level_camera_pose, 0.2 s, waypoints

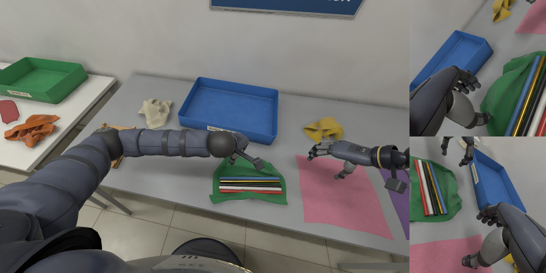R 409 509 266, -5 100 6, -68 -8 73, 79, tips 15 0 125, 21 94 125, 4 94 125, -12 95 121, -28 95 107. L 121 535 325, 3 100 3, -59 4 -81, 52, tips 15 -14 125, 21 -80 125, 4 -82 125, -12 -82 122, -28 -83 109. Base. Head 10 52. Camera 641, 0 79 61, 100 0 0
R602627317495600506432492573079t500500500i500500500m500500500r500500500l500500500 L530634331503600503441504419052t500500500i500500500m500500500r500500500l500500500 B500500500 E500500

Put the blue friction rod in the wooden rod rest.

R602627317494600506432492573080t500499500m500501500 L539637326500600503475503403033t500491500i500510500m500510500r500511500l500510500 B499500500
